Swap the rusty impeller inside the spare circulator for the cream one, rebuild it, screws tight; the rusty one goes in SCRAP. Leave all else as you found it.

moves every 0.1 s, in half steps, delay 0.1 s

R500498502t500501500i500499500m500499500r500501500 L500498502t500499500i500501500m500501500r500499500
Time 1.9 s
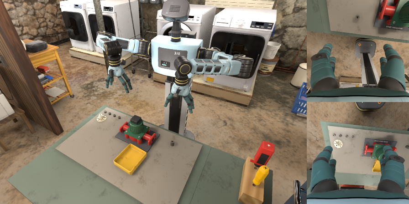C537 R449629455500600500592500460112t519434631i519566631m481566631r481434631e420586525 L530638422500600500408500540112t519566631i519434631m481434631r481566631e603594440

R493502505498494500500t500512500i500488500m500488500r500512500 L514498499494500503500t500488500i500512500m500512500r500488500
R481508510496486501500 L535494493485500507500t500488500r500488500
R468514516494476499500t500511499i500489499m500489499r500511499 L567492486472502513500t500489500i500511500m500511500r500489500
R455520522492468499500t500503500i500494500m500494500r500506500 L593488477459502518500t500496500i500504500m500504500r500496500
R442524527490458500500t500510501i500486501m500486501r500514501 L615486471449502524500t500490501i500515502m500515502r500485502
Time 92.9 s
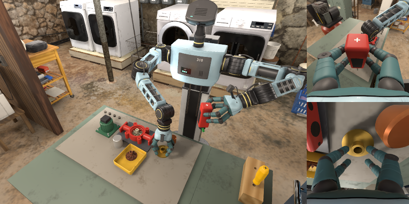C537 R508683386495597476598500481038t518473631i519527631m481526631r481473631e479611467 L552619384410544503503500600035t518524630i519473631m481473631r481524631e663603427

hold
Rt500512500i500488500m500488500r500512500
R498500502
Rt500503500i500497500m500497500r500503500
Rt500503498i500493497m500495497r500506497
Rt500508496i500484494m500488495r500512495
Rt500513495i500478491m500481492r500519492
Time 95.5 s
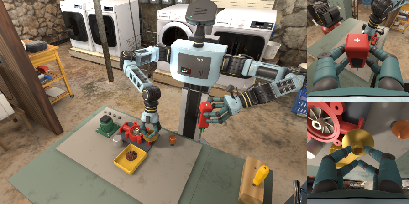C537 R487665402493597476596500474023t518481631i519520631m481506626r481494626e459600484 L552619384410544503503500600035t518524630i519473631m481473631r481524631e664603427

R405494579502510500500
R421502565502508500500
R442516549502506500500
R465522531
R484518515
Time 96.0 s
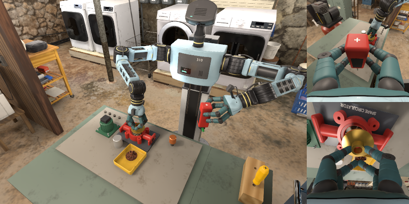C537 R473666413492597476595500469023t518481631i519520631m481506626r481494626e450600496 L552619384410544503503500600035t518524630i519473631m481473631r481524631e664603427

R495508507
hold
hold
hold
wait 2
R502504502
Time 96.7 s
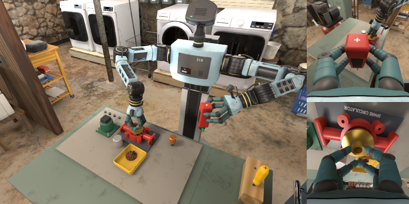C537 R472668414492597477595500468023t518481631i519520631m481506626r481494626e449601498 L552619384410544503503500600035t518524630i519473631m481473631r481524631e663603427

R502512502i500477490
R502518502
R501520504
R501518504
R501516504
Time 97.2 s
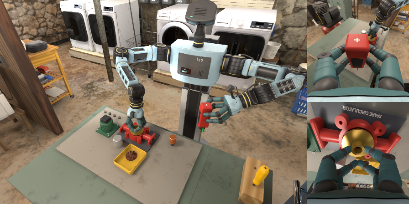C537 R472671414492597477595500468023t518481631i519520631m481506626r481494626e450602497 L552619384410544503503500600035t518524630i519473631m481473631r481524631e663603427

R501510504
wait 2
Li499546472m499546472r499456473
Li499546472m499546472r499456473
Li499546472m499546472r499456473
Rt500507498i500488496m500496498r500504498 Li499546472m499546472r499456473
R500496502t500499500i500499500m500500501r500500501 Li499546472m499546472r499456473
R500484502t500498500i500502500m500502500r500498500 Li499546472m499546472r499456473
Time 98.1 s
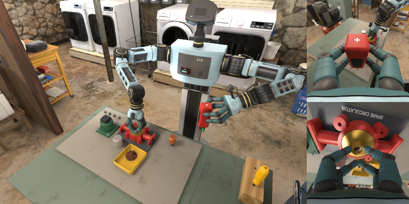C537 R472673414492597477595500468024t518480631i519520631m481506626r481494627e450603497 L552619384410544503503500600035t518524630i519473631m481473631r481524631e663603427

R502466502t500496500i500504500m500504500r500496500 Li499546472m499546472r499456473
R518458499502496500500t500490500i500510500m500515502r500485502 Li499546472m499546472r499456473
R543464492506490499500t500478500i500521500m500529504r500471504 Li499546472m499546472r499456473
R574474482510482498500i500519500m500530504r500470504 Li499546472m499546472r499456473
R598486478514478499500m500523502r500477502 Li499546472m499546472r499456473
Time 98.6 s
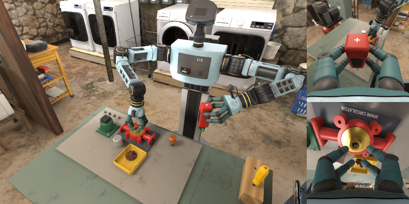C537 R475668413493597478595500470047t518468631i519531632m481520629r481480629e450601496 L552619384410544503503500600035t518524630i519473631m481473631r481524631e663603427

R613494473516474499500 Li499546472m499546472r499456473
R621498472516472499500e568498418 Li499546472m499546472r499456473
R623500471518470497500m500503500r500497500e579498418 Li499546472m499546472r499456473
R625502473518470497500e585506421 Li499546472m499546472r499456473
R619502474516472497500 Li499546472m499546472r499456473
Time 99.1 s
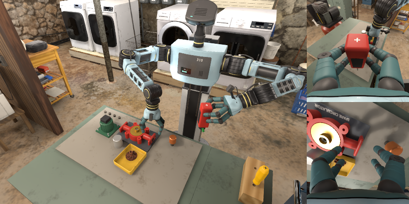C537 R497667407497599489599502488071t518456631i519543631m481543631r481457631e462600480 L552619384410544503503500600035t518524630i519473631m481473631r481524631e663603427

R613502475514472497500 Li499546472m499546472r499456473
R596508478512476498500 Li499546472m499546472r499456473
R570516485508482497500 Li499546472m499546472r499456473
R544518494504490497500 Li499546472m499546472r499456473
R520512498 Li499546472m498546472r499456473
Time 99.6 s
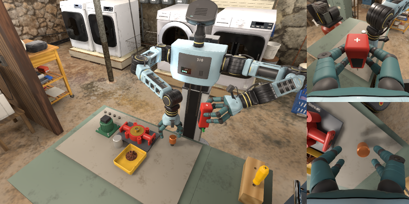C537 R520669402500600500600500508071t518456631i519544631m481544631r481457631e481603467 L552619384410544503503500600035t518524630i519473631m481473631r481524631e663603427

Li498546472m498546472r498456473
Li498546472m498546472r498456473
Li498546472m498546472r498456473
Li498546472m498546472r498456473
Li498546472m498546472r498456473
Li498546472m498546472r498456473
R499498504 Li498546472m498546472r498456473
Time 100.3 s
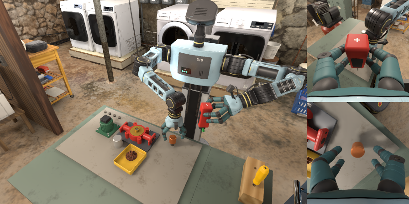C537 R522670401500600500600500509071t518456631i519544631m481544631r481457631e482604466 L552619384410544503503500600035t518524630i519473631m481473631r481524631e663603427

Li498546472m498546472r498456473
Li498546472m498546472r498456473
Li498546472m498546472r498456473
R499500504t500506500i500495500m500495500r500505500 Li498546472m498546472r498456473
R499510504t500512500i500489500m500489500r500511500 Li498546472m498546472r498456473
R499520506500500502500t500512500i500489500m500489500r500511500 Li498546472m498546472r498456473
R499526506t500512500i500488500m500488500r500512500 Li498546472m498546472r498456473
R499528504t500512500i500488500m500488500r500512500 Li498546472m498546472r498456473
R499522504500500500500t500512500i500488500m500488500r500513500 Lt501469486i498546472m498546472r498456473
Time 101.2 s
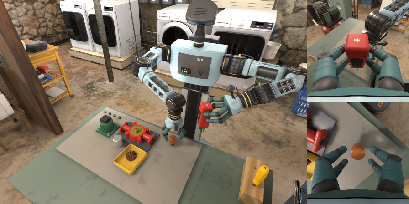C537 R522673402500600500600500509044t518471631i519531632m481531632r481469632e482606466 L552619384410544503503500600035t518524630i519473631m481473631r481524631e663603427

R499516504t500511500i500487500m500487500r500513500 Li498546472m498546472r498456473
Rt500505499i500492498m500492498r500508498 Li498546472m498546472r498456473
Rt500515494i500477491m500477491r500522491 Li498547472m498546472r498456473
Rt500503499i500495498m500495498r500506498 Li498547472m498546472r498456473
Rt500510497i500485495m500485495r500516495 Li498547472m498546472r498456473
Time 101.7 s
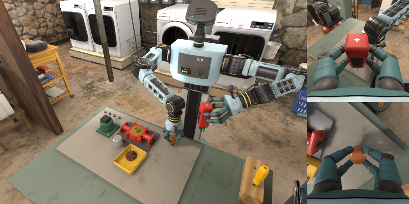C537 R522676402500600500600500509015t519485630i519516630m481516630r481484630e482607466 L552619384410544503503500600035t519524630i519473631m481473631r481524631e663603427

Rt500518492i500474487m500473486r500528486 Li498547472m498546472r498456473
Rt500522489i500467481m500466481r500534480 Li498547472m498546472r498456473
Rt500520490i500470483m500469482r500531482 Li498547472m498546472r498456473
Rt499517492i500472485m500472485r500528484 Li498547472m498546472r498456473
Rt499515493i500475486m500474486r500527485 Li498547472m498546472r498456473
R499494504t498512495i500477489m500476488r500525488 Li498547472m498546472r498456473
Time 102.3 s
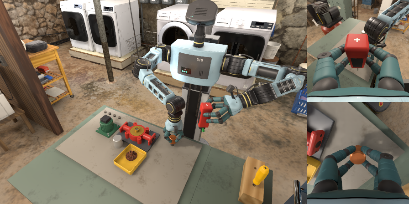C537 R522676402500600500600500509010t520488629i519514630m481515630r481485630e482607466 L552619384410544503503500600035t519524630i519473631m481473631r481524631e663603427

R501476504t498511495i500478489m500477489r500523488 Li498547472m498546472r498456473
R499452504t498511496i500480491m500478490r500522490 Li498547472m498546472r498456473
R489432506500502500500t499510496i500481491m500479491r500521490 Li498547472m498546472r498456473
R472424513500506500500m500480491r500520491 Li498547472m498546472r499456473
R439428523500514500500t499509496i500483492m500481491r500519491 Li499547472m499546472r499456473
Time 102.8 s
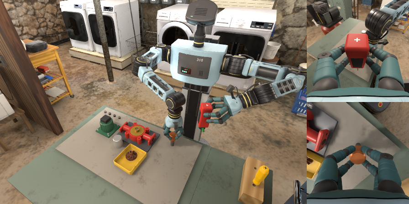C537 R520667402500600500600500508011t520487629i519514630m481515630r481485631e480602467 L552619384410544503503500600035t519524630i519473631m481473631r481524631e664603427

R409438535500522500500t498508497i500484493m500483493r500518492 Li499547472m499546472r499456473
R384452542500528500500r500517492 Li499547472m499546472r499456473
R372462546500532500500i500485494m500484493r500517493 Li499547472m499546472r499456473
R367470549502534500500t499507497 Li499547472m499546472r499456473
R365476549502534500500i500486494r500516493 Li499547472m499546472r499456473
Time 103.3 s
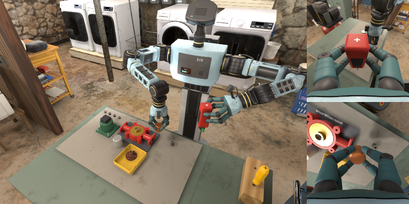C537 R498658410500600500599500489011t520487629i519514630m481516630r481484631e464597479 L552619384410544503503500600035t519524630i519473631m481473631r481524631e663603427

R369482549502532500500 Li499547472m499546472r499456473
R376490545500530500500 Li499547472m499546472r499456473
R403506536500524500500 Li499547472m499546472r499456473
R434520526500516502500 Li499547472m499546472r499456473
R464520517 Li499547472m499546472r499456473
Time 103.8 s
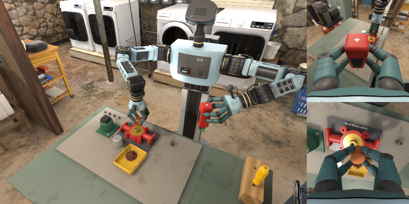C537 R476657417500600500596500471011t520487629i519514630m481515630r481484631e454597490 L552619384410544503503500600035t519524630i519473631m481473631r481524631e664603427

R485510509500504502500 Li499547472m499546472r499456473
Li499547472m499546472r499456473
Li499547472m499546472r499456473
Li499547472m499546472r499456473
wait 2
R500504502
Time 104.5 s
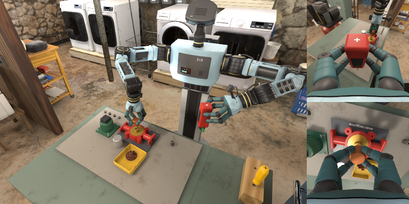C537 R473659418499600500595501468011t520487629i519514630m481515630r481484631e453599492 L552619384410544503503500600035t519524630i519473631m481473631r481524631e664603427

R500512502
R500518502
R500520502
R501518504
R501512504
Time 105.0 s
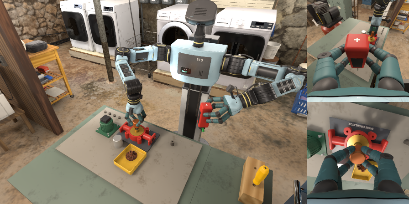C537 R473662418500600500595501468011t520487629i519514630m481515630r481484631e453600492 L552619384410544503503500600035t519524630i519473631m481473631r481524631e664603427

R501506504
hold
hold
hold
R499506504e503498495
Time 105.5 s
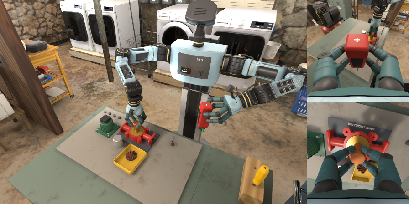C537 R473664418499600500595501468011t520487629i519514630m481515630r481484631e453601492 L552619384410544503503500600035t519524630i519473631m481473631r481524631e664603427

R499516504
R501518504
R500514502
hold
hold
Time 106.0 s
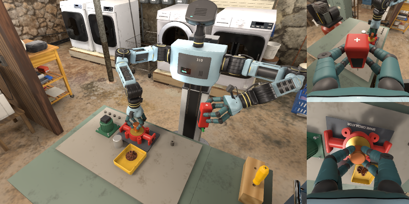C537 R473667418499600500595501468011t520487629i519514630m481515630r481484631e453601491 L552619384410544503503500600035t519524630i519473631m481473631r481524631e664603427

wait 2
Rm500485494
R501494504t499497501i500497499m500496498r500505498
R501478504t499478503i500519502m500518502r500483502
R498460502t499465502i500534501m500533501r500468501
R489446496500502500500t499469500i500534500m500534500r500466500
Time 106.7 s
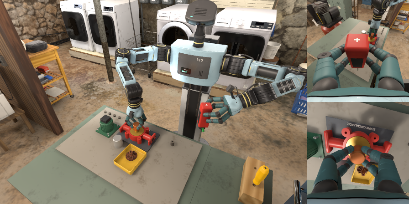C537 R473666418499600500595501468032t519474632i519523631m481523631r481477632e453600492 L552619384410544503503500600035t519524630i519473631m481473631r481524631e663603427

R473446487500504500500i500522499m500522499r500478499
R449462469500508498500
R427480455500512498500r500497499
R410500443500514500500i500501500m500501500
R406516442500514500500
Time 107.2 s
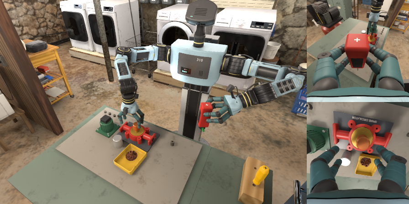C537 R465658412501600500593500464084t519450631i519551631m481551631r481450631e456599487 L552619384410544503503500600035t519524630i519473631m481473631r481524631e663603427

R418540450498512502500
R436560463496510503500
R457566475
R473558487
R487538496498502502500
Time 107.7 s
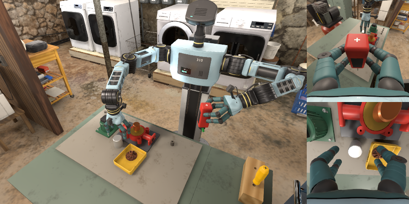C537 R450667403501600501590499457085t519450631i519551631m481551631r481449631e464607478 L552619384410544503503500600035t519524630i519473631m481473631r481524631e664603427

R494520501
hold
hold
hold
hold
hold
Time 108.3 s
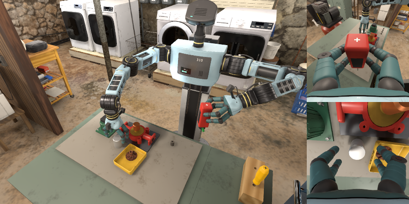C537 R449671402500600500590500456085t519450631i519551631m481551631r481449631e465608477 L552619384410544503503500600035t519524630i519473631m481473631r481524631e664603427

R499510506t500512500i500488500m500489500r500512500
R499522506
R499530506t500512500i500489500m500489500r500512500
R499530506t500512500i500489500m500489500r500512500
R499524504t500512500i500488500m500489500r500512500
R501516504t500512500i500488500m500488500r500512500
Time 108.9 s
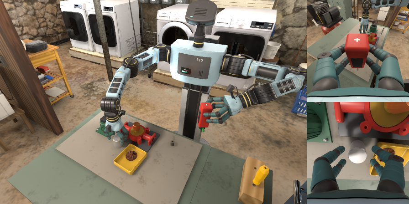C537 R449676402500600500590500456053t519467631i519536631m481536631r481465631e465611477 L552619384410544503503500600035t519524630i519473631m481473631r481524631e664603427

Rt500512500i500488500m500488500r500512500
Rt500512500i500487500m500487500r500512500
Rt500499500i500488500m500487500r500512500
Rt500503498i500494498m500494498r500504498
Rt500511495i500486494m500486494r500513494
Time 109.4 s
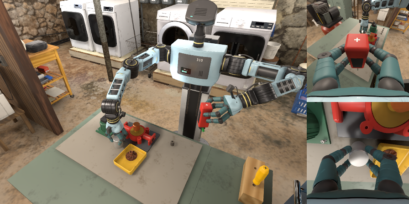C537 R449677402500600500590500456030t519477632i519523632m481524633r481478632e465611477 L552619384410544503503500600035t519524630i519473631m481473631r481524631e664603427

Rt500515495i500484493m500483493r500518493
Rt500513496
R501494506t499511497r500516494
R501476506i500484494m500483494
R501456506
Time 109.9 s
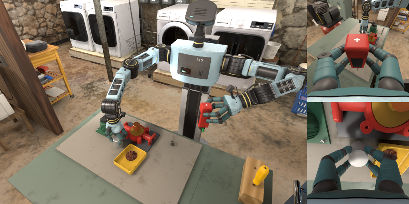C537 R449677402500600500590500456026t519480630i519522631m481523631r481479631e465611477 L552619384410544503503500600035t519524630i519473631m481473631r481524631e664603427

R506434509
R515418516500498500500
R533406526500494500500t499513496i500482493m500480493r500518493
R550400538500492500500t499514495i500479492m500478491r500521492
R568402549500490500500t499516494i500477490m500475490r500523490
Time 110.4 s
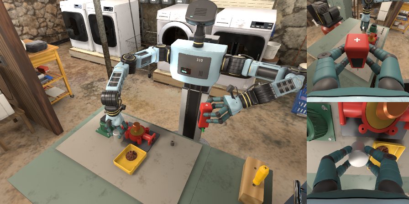C537 R452663404500600500591500458025t519480630i519522631m481523631r481479631e460602482 L552619384410544503503500600035t519524630i519473631m481473631r481524631e664603427

R580412557500488500500e471448544
R588438561502486498500e475460543
R588466561502486498500
R572496550502490498500
R549516536502492498500
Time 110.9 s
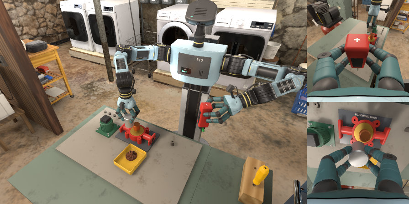C537 R469649415499600499594501466025t519480630i519521630m481523631r481479630e454594492 L552619384410544503503500600035t519524630i519473631m481473631r481524631e663603427

R528518521
hold
hold
hold
hold
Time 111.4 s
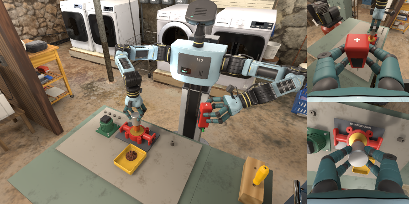C537 R473651418500600500595500469025t519480630i519521630m481523631r481479630e453595493 L552619384410544503503500600035t519524630i519473631m481473631r481524631e663603427

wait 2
R498504502
R498508502
R498510502
R499512504
R499522504
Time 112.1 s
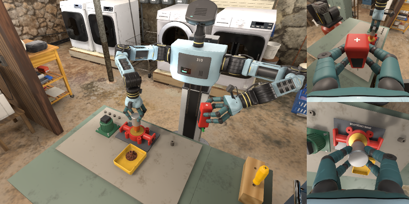C537 R473653418500600500595500469025t519480630i519521630m481523631r481479630e453596492 L552619384410544503503500600035t519524630i519473631m481473631r481524631e663603427

R501534504
R501544504
R501548504
R499548504
R498542502
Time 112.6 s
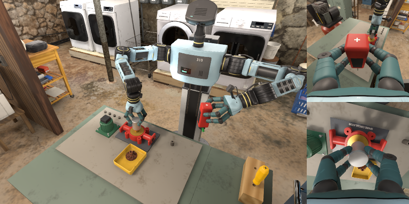C537 R473662418500600500595500469025t519480630i519521630m481523631r481479630e453599492 L552619384410544503503500600035t519524630i519473631m481473631r481524631e663603427

R500532502
R501520504
R501510504
hold
hold
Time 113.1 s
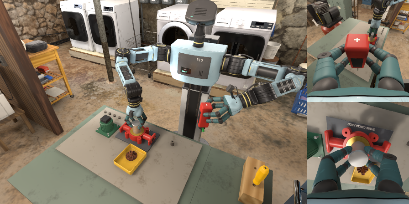C537 R473666418500600500595500469025t519480630i519521630m481523631r481479630e453601492 L552619384410544503503500600035t519524630i519473631m481473631r481524631e663603427

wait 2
Rt500508498i500488496m500487496r500512496
R498494502t500501500i500499500m500501500r500499500
R498478502t500498500i500502500m500502500r500498500
R498458502t500496500i500504500m500504500r500496500
R489442506500502500500t499489500i500510500m500509500r500490500
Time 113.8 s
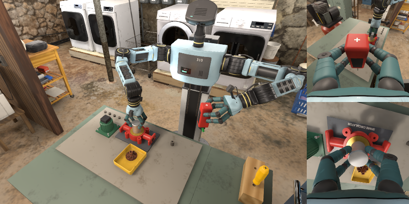C537 R473665418500600500595500469029t519478631i519524631m481525631r481477631e453601492 L552619384410544503503500600035t519524630i519473631m481473631r481524631e663603427

R474440513500504500500t499474500i500524500m500524500r500475500
R445456522500508500500t499474500i500524500m500523500r500475500
R416476530500510500500t500483500i500517500m500516500r500483500
R393492536500514500500t500494500
R381500540500516500500
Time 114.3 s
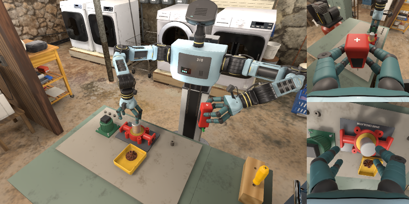C537 R463656421500600500593500464082t518450631i519549631m481549632r481452631e451598496 L552619384410544503503500600035t519524630i519473631m481473631r481524631e664603427

R378508543500516500500
R380514542502516500500e486504533
R382518542502516502500e489508528
R389520539500514502500e491508518
R410532531500512502500
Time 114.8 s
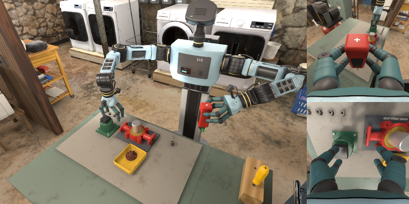C537 R436659430501600500588499453084t518450631i519550631m481550632r481451631e446600506 L552619384410544503503500600035t519524630i519473631m481473631r481524631e663603427

R437546524
R466554514
R485554509
R497538505
hold
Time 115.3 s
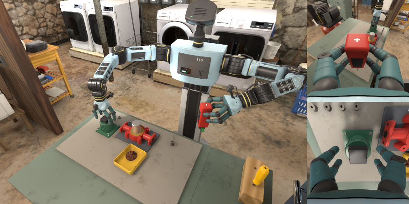C537 R428668433501600501587500450084t518450631i519550631m481550632r481451631e445603507 L552619384410544503503500600035t519524630i519473631m481473631r481524631e663603427

hold
Lt499470486i501547472m501546473r501456473
hold
hold
hold
R500510502498502500500t500505500i500496500m500496500r500505500
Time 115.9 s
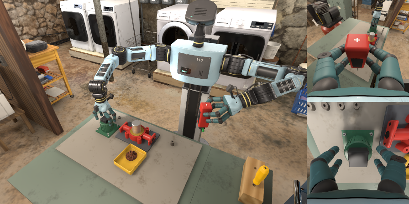C537 R428669433500600500587500450084t518450631i519550631m481550632r481451631e445604507 L552619384410544503503500600035t518524630i519473631m481473631r481524631e663603427

R502520502
R502528502t500505500i500496500r500505500
R502530502t500505500i500496500m500496500r500505500
R500524502t500505500i500496500r500505500
R500516502t500505500i500496500m500496500r500505500
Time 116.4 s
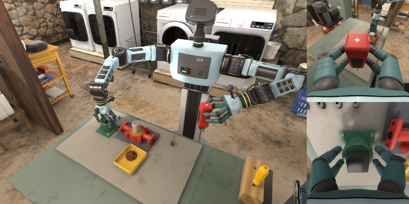C537 R428674432500600500586500449072t518457631i519545631m481545632r481457631e445606507 L552619384410544503503500600035t518524630i519473631m481473631r481524631e663603427

Rt500505500i500496500m500496500r500505500
Rt500505500i500495500m500496500r500505500
Rt500505500i500495500m500496500r500505500
Rt500499500i500495500m500496500r500505500
Rt500499500i500495500m500496500r500499500
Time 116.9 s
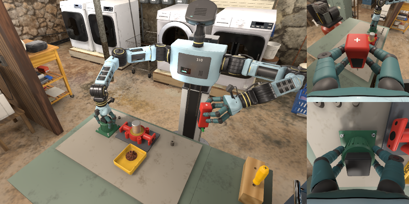C537 R428676433500600500586500449061t518462631i519539631m481540632r481463631e445606506 L552619384410544503503500600035t518524630i519473631m481473631r481524631e663603427

Ri500500499m500496500r500499500
Ri500501500m500500499
Rt500513498i500481497m500482497r500521497
Rt500526494i500462489m500463489r500540488
R500494502t500535488i500450478m500451479r500551477
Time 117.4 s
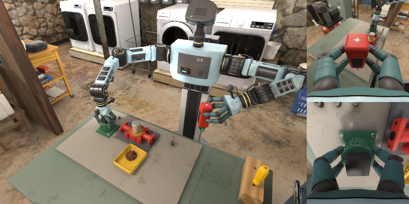C537 R428676432500600500586500449057t519463631i519537631m481537631r481464631e445606506 L552619384410544503503500600035t518524630i519473631m481473631r481524631e663603427

R502478502t500533489
R502456502t500532490m500451479r500549478
R502432502
R505416503
R507406505
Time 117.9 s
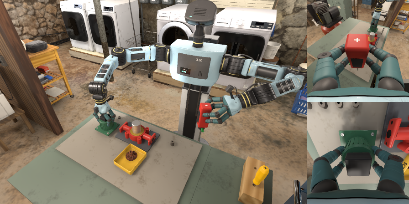C537 R427670432500600500586500450055t519465630i519537631m481536631r481465631e445605507 L551619384411545503503500600035t518524630i519473631m481473631r481524631e664603427

R513406502
R531412492
R554418484
R579420477
R597420472
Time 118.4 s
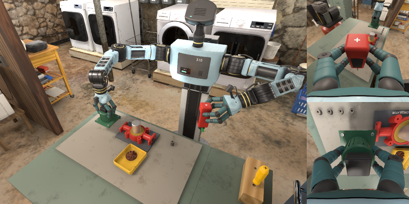C537 R434652430500600500586500449055t519465630i519537631m481536631r481465631e446598507 L551619384411545503503500600035t518524630i519473631m481473631r481524631e664603427

R610428470
R618442468e525468457
R624462465e528474452
R624478465500498500500e531480448
R620492466e533486445
